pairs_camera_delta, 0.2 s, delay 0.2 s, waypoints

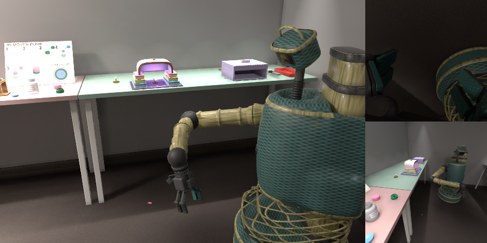R 37 375 1265, 26 95 17, 62 -29 73, 100. Base. Camera 1233, -1 -93 -36

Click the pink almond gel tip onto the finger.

position x=+1 y=+37 z=+14 rotation rx=+0.4 ry=+0.0 rz=+0.3 | base forward=+0 left=+0 turn_left=+0.0
